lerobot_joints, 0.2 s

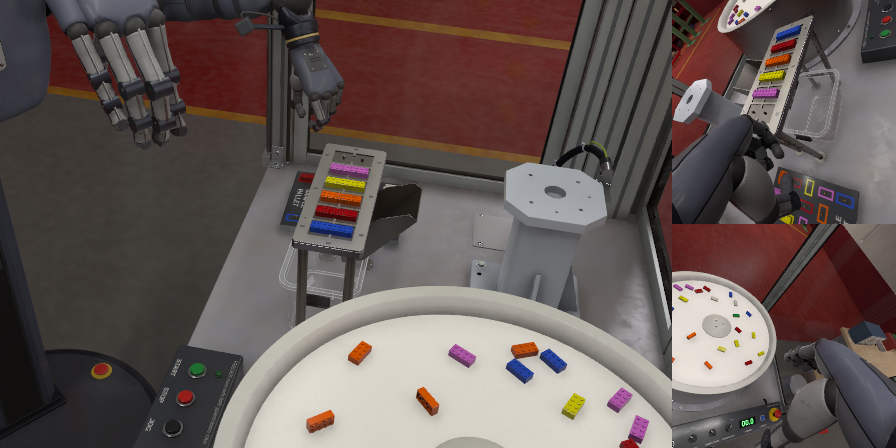R joints 118 10 -80 65 -102 94 -126, 610 -11 1381, 0 0 -100, 100 0 0, 96, tips 15 -12 123, 21 106 124, 4 106 125, -13 107 122, -28 104 102. L joints -48 37 62 121 76 -77 -27, 250 519 982, -8 2 -100, -98 16 8, 11, tips 18 -29 106, 18 -65 108, 6 -44 74, -10 -40 66, -22 -39 59. Torso joints 783. Base. Camera 1146 -297 1721, -55 56 -62, 68 73 6
{"right_j1.pos": 118.1, "right_j2.pos": 10.1, "right_j3.pos": -79.7, "right_j4.pos": 65.1, "right_j5.pos": -101.6, "right_j6.pos": 94.1, "right_j7.pos": -126.3, "right_grip.pos": 100, "right_thumb_x.pos": 14.9, "right_thumb_y.pos": -12.0, "right_thumb_z.pos": 123.1, "right_index_x.pos": 21.1, "right_index_y.pos": 105.6, "right_index_z.pos": 124.2, "right_middle_x.pos": 4.0, "right_middle_y.pos": 106.3, "right_middle_z.pos": 125.3, "right_ring_x.pos": -12.5, "right_ring_y.pos": 106.7, "right_ring_z.pos": 121.6, "right_little_x.pos": -28.1, "right_little_y.pos": 104.3, "right_little_z.pos": 102.2, "left_j1.pos": -48.5, "left_j2.pos": 36.6, "left_j3.pos": 62.4, "left_j4.pos": 121.1, "left_j5.pos": 76.1, "left_j6.pos": -77.2, "left_j7.pos": -27.3, "left_grip.pos": 11, "left_thumb_x.pos": 17.7, "left_thumb_y.pos": -28.6, "left_thumb_z.pos": 106.4, "left_index_x.pos": 17.5, "left_index_y.pos": -64.9, "left_index_z.pos": 107.9, "left_middle_x.pos": 6.4, "left_middle_y.pos": -43.6, "left_middle_z.pos": 74.0, "left_ring_x.pos": -9.5, "left_ring_y.pos": -39.9, "left_ring_z.pos": 65.8, "left_little_x.pos": -21.6, "left_little_y.pos": -38.7, "left_little_z.pos": 59.3, "t1.pos": 783.2, "forward.pos": 0.0, "left.pos": 0.0, "turn_left.pos": 0.0}

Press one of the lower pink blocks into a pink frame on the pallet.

{"right_j1.pos": 118.1, "right_j2.pos": 10.2, "right_j3.pos": -79.7, "right_j4.pos": 65.1, "right_j5.pos": -101.6, "right_j6.pos": 94.1, "right_j7.pos": -126.3, "right_grip.pos": 100, "right_thumb_x.pos": 14.9, "right_thumb_y.pos": -12.0, "right_thumb_z.pos": 123.1, "right_index_x.pos": 21.1, "right_index_y.pos": 105.6, "right_index_z.pos": 124.3, "right_middle_x.pos": 3.9, "right_middle_y.pos": 106.3, "right_middle_z.pos": 125.3, "right_ring_x.pos": -12.6, "right_ring_y.pos": 106.7, "right_ring_z.pos": 121.6, "right_little_x.pos": -28.2, "right_little_y.pos": 104.3, "right_little_z.pos": 102.2, "left_j1.pos": -45.3, "left_j2.pos": 42.2, "left_j3.pos": 60.5, "left_j4.pos": 120.0, "left_j5.pos": 82.1, "left_j6.pos": -78.7, "left_j7.pos": -30.0, "left_grip.pos": 11, "left_thumb_x.pos": 17.8, "left_thumb_y.pos": -28.4, "left_thumb_z.pos": 106.7, "left_index_x.pos": 17.5, "left_index_y.pos": -64.7, "left_index_z.pos": 107.9, "left_middle_x.pos": 5.7, "left_middle_y.pos": -44.0, "left_middle_z.pos": 74.3, "left_ring_x.pos": -9.5, "left_ring_y.pos": -39.9, "left_ring_z.pos": 65.9, "left_little_x.pos": -21.4, "left_little_y.pos": -38.7, "left_little_z.pos": 59.4, "t1.pos": 783.2, "forward.pos": 0.0, "left.pos": 0.0, "turn_left.pos": 0.0}
